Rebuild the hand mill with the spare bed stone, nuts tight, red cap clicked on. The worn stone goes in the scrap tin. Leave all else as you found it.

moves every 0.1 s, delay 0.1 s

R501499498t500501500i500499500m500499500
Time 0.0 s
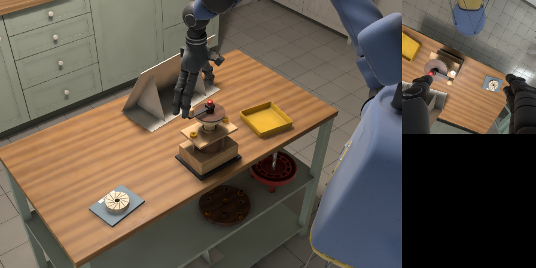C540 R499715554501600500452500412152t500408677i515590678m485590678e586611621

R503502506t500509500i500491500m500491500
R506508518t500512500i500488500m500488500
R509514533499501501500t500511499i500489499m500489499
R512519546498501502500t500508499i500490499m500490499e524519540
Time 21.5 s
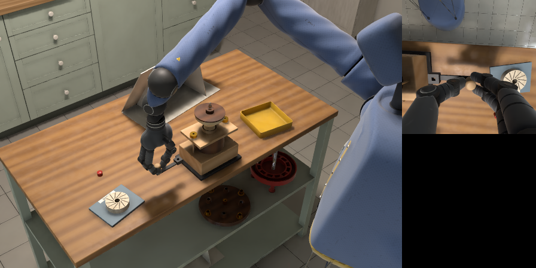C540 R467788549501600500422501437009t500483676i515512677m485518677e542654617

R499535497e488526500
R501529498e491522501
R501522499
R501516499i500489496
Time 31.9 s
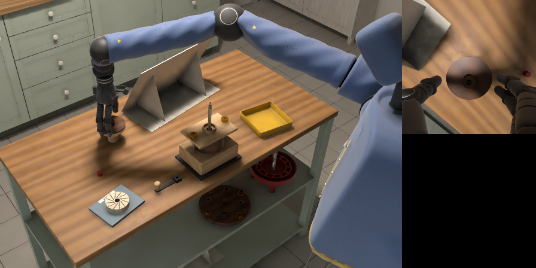C540 R416790616500600501489501401118t500429677i515569678m485569678e526681607

R533452485500507500500t500515500i500488500m500488500
R545461480499509499500i500488500m500488500
R552471478499509499500t500507500i500488500m500488500e535468534
R554478475499510499500t500503500i500488500m500488500e535466527
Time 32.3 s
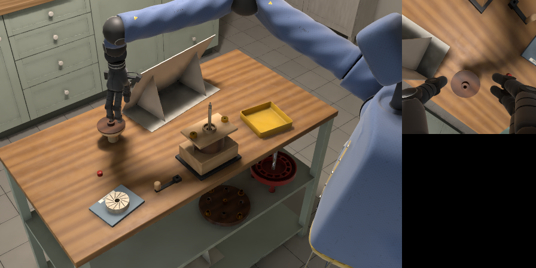C540 R431769609499600501477501403094t500442677i515558678m485558678e539664619

R556483473499511499500t500502500i500488500m500488500e535474527
R558487473499511499500t500505500i500488500m500488500e533486530
R558491474498510499500t500508500i500488500m500488500e532482524
R558493474498510498500t500511500i500488500m500488500e532480519
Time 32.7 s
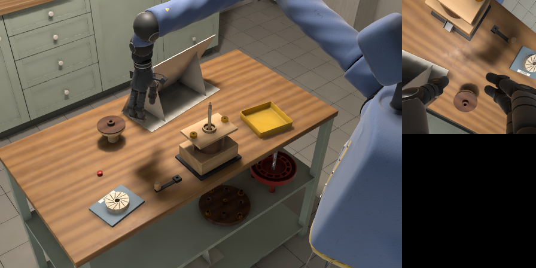C540 R456763598499600502462501408076t500446677i515544678m485544678e556652633

R559495473498510498500t500512500i500488500m500488500e529489520
R558498472499510499500t500512500i500488500m500488500e527497522
R556499474499508499500t500512500i500495500m500495500e524500521
R553500476499507498500t500512500i500495500m500495500e521501518
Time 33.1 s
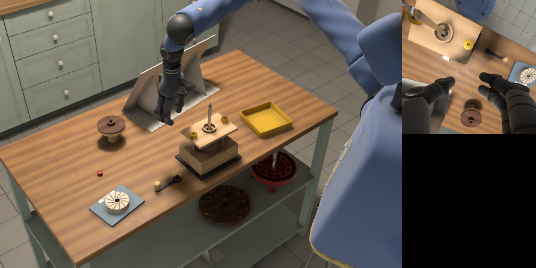C540 R481761588498600501449500414047t500460677i515530678m485530678e570645641

R542501481499505498500t500504500i500499500m500499500e515502513
R529502485499503498500t500504499i500494499m500493499e509503509
R515501491t500503500i500498500m500498500e504503506
Rt500505499i500497499m500497499e501503503
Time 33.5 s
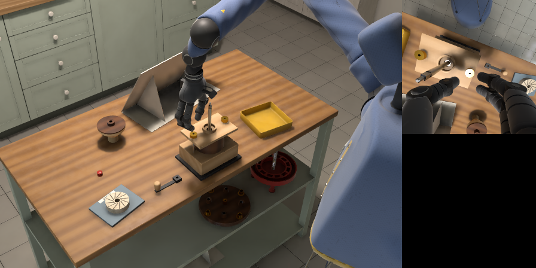C540 R497761581499600501444500417035t500468676i515526678m485526678e578644647

Rt500512497i500492498m500492498
Rt500501500i500499500m500499500
R501501499t500506499i500495499m500495499
R501510499t500496502i500504501m500505501
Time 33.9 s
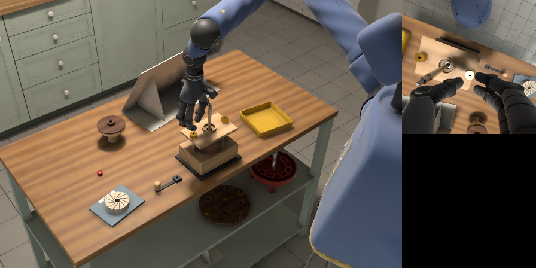C540 R497762581500600500444500417024t500475675i515522677m485521677e578644647

R500520498i500504501
R500524499
R500522499e494513504
R501517499e496510503
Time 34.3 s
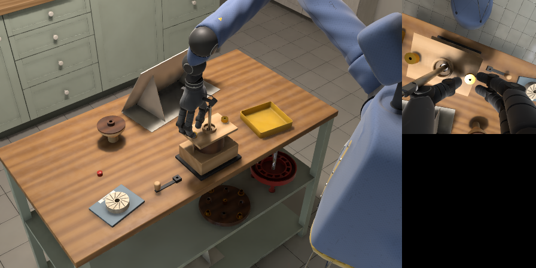C540 R497770581501600500444500417030t500473677i515525678m485525678e575649648

R501510498e498508504
R501504498e499505503
hold
hold
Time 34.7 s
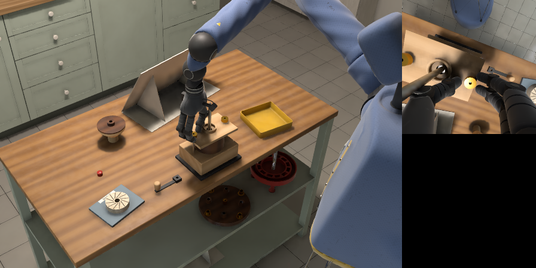C540 R497774581500600500444500417030t500473676i515525678m485525678e573651649

hold
R500499498t500505500i500496500m500496500
R500497498
Rt500505500i500496500
R501498499t500503500i500496500m500496500
R501498499t500506498i500496499m500496499
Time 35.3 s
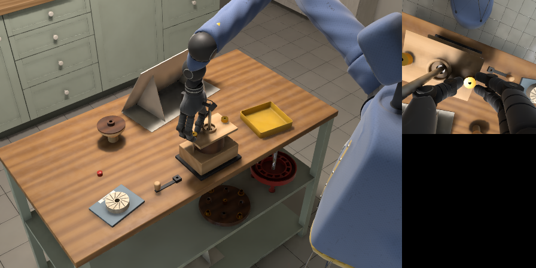C540 R497774581500600500444501417022t500477676i515522678m485522678e573651648

Rt500501500i500498500m500498500
Rt500504498i500497499m500498499
Rt500510497i500493498m500494498
R500499498500497500500t500515494i500489496m500489496
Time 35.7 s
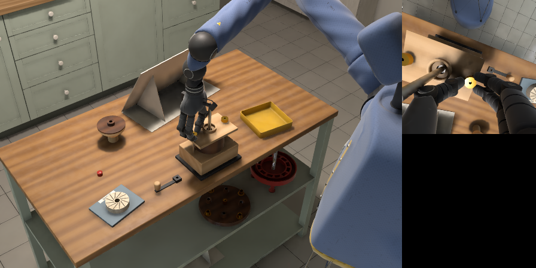C540 R497774581500600500444500417017t500480676i515519677m485519677e574651649

R500498498500480500500t500515494i500489496
R499498498500462500500t500516494i500489496m500490497e502493497
R499498498500454500500m500490497
R499498498500452500500e501490495
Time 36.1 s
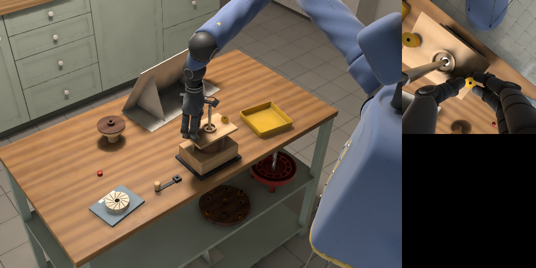C540 R497774581500600500478500402013t500482676i515517677m485517677e574649648

R499498498500452500500
R500498498500452500500
R500498497500452500500e501490493
R500498497501452500500
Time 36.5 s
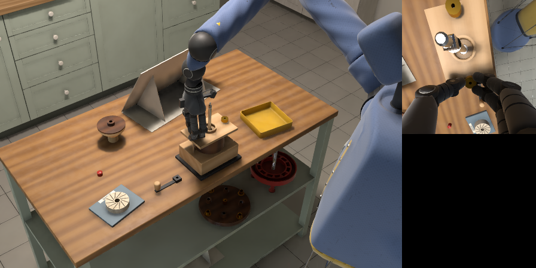C540 R496774581500600500548499412013t500482676i515517677m485517677e574645645

R500498497501452500500
R501498497500452500500e501490493
R501498497500451500500t500511496i500493498m500493498
R501498497500450500500t500503499i500498499m500498499e501489492
